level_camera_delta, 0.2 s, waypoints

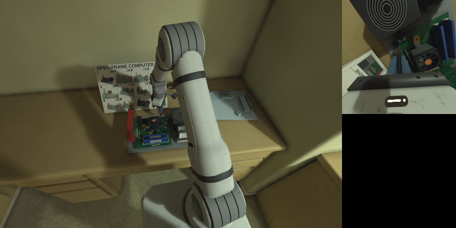R -61 679 593, 0 100 0, -27 0 -96, 12. Camera 778, 0 77 64, 100 0 0

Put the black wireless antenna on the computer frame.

R502503501500569500488
